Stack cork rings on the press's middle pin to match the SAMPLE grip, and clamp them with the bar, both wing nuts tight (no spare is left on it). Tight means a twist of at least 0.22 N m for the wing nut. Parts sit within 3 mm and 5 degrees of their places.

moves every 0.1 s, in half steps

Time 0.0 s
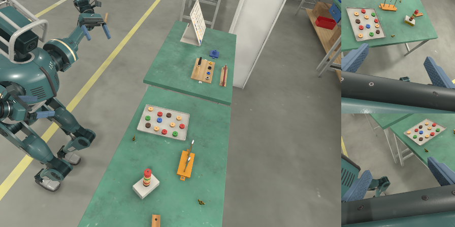C546 R398674411554551567579497439110e333707347 L430654519551556435434476428110e390678605

hold
B502499499
B506495498
B512490496
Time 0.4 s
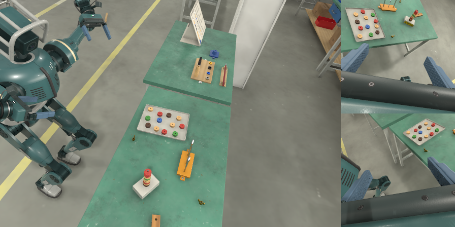C546 R398674409555551567579496438110e334707345 L431654517550556434434476429110e391678604

B518485494
B524481492
B529477491
B534473489
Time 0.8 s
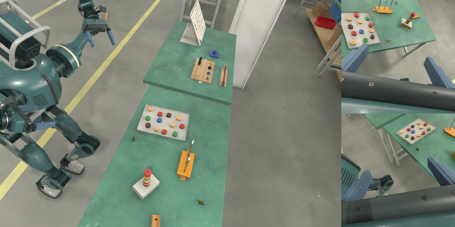C546 R404674395556551565577497436110e337707335 L440654503549556433432476430110e400678592

B538469488
B541467486
B543465486
B545464485
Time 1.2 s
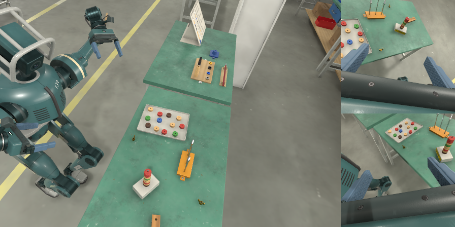C546 R412674373559551563574497433110e343707316 L452654478546556431429476433110e416678570

B546462485
B547462484
B546462485
B544464485
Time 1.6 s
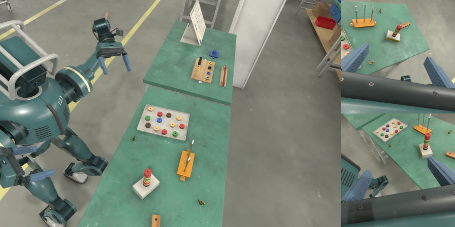C546 R421674347562551560571497430110e349707293 L466654451543556429426476437110e434678544

B542466486
B540468487
B537471488
B532474489
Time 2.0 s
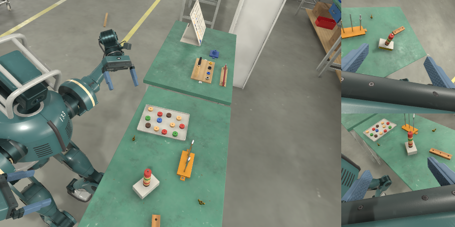C546 R427674325564551558568497427110e353707274 L476654427540556428424476440110e448678521

B527478491
B521483493
B516487495
B510492497
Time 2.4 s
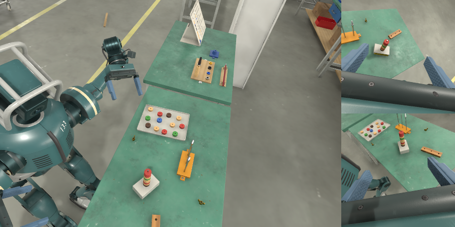C546 R429674314565551556567497426110e354707263 L480654415538556427423476441110e455678507

B505496498
hold
hold
hold
hold
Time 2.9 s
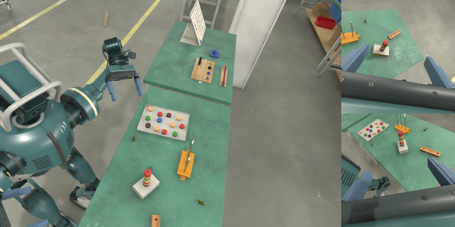C546 R429674313565551556567497426110e354707261 L480654414538556427423476441110e456678506

L510516515502496501460
L521532530504492501460
L530544541506488500460e604586451
L535550547506484500463e600594434
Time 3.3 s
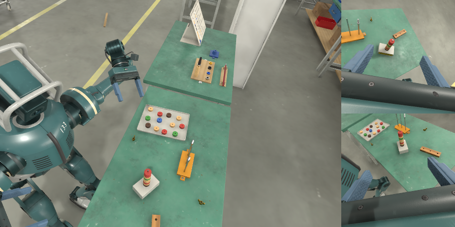C546 R429674313565551556567497426110e354707261 L484660420542558430426478437088e470690500

L541558554506482502500e567590441
L545566564508480502500e526590465
L543566565510480503500e487576494
L538558558508482502500e461562514
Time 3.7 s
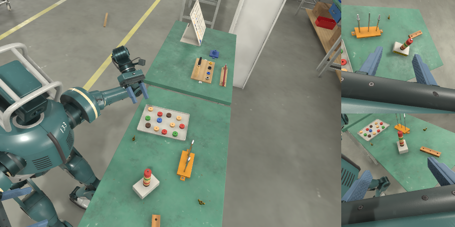C546 R429674313565551556567497426110e354706261 L494673432550561439435479427060e477709491

L536554553508484502500e454552519
L538560558510484501500e448556517
L543564563510482501500e445558512
L544566568508480502500e442558507
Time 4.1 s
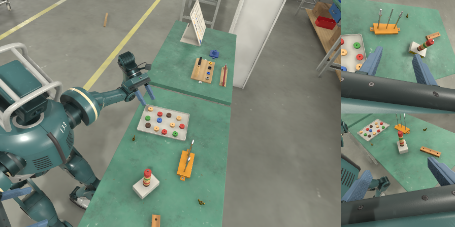C546 R429674313565551556567497426110e354706261 L502686444556565449445483419060e466722494

L544568568508478502500e435550510
L544568568508480502500e426540515
L546568568510480501500e418528520
L546568568510480501500e418514522
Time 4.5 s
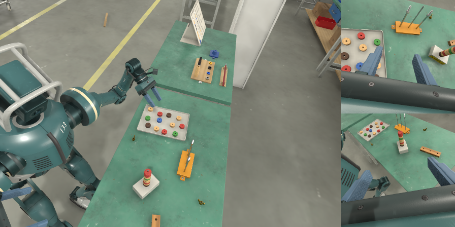C546 R429674313565551556567497426110e354706261 L512701459562568461458487410060e451731497

L544568568508480500500e425508517
L544568568508480502500e447514507
L546568568508480502500e466518497
L547566566508480500500
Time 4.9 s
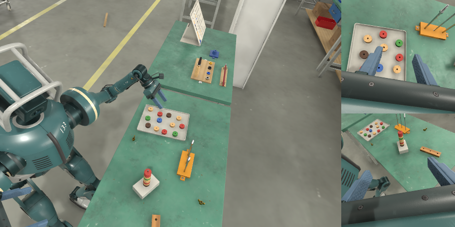C546 R429674313565551556567497426110e354706261 L522716474565571475471493404060e439734499

L544566568508480500500
L543564565506480500500
L542562561506482500500
L535550549506484502500
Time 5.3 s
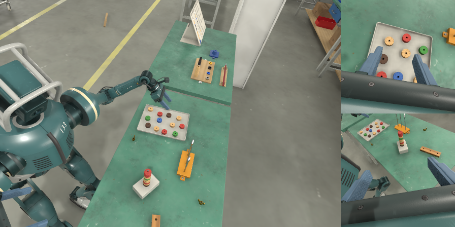C546 R429674313565551556567497426110e354706261 L532730488568573488485498401060e435737498

L524536533504488501500
L514518516502494499500
L505506505
hold
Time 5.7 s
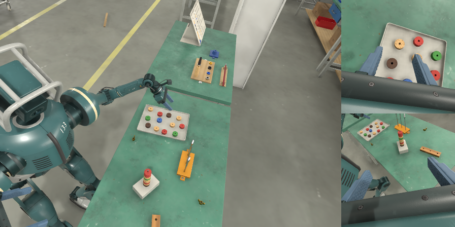C546 R429674313565551556567497426110e354706261 L535735493568573494491500400060e435737498

hold
L500524500500500500481
L499550502
L499566502
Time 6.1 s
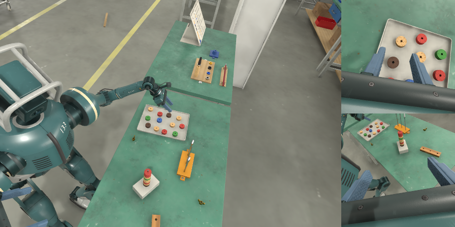C546 R429674313565551556567497426110e354706261 L535742493568573494491500400045e433739497

L499568502
L498560501
L498546501
L499536502
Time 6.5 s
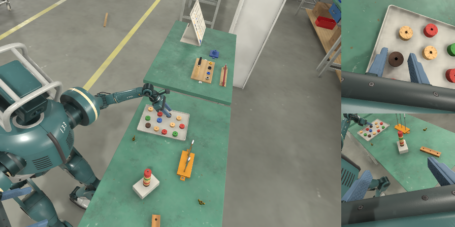C546 R429674313565551556567497426110e354706261 L535754493568573494491500400041e429743493

L500530500
L500518500
hold
hold
hold
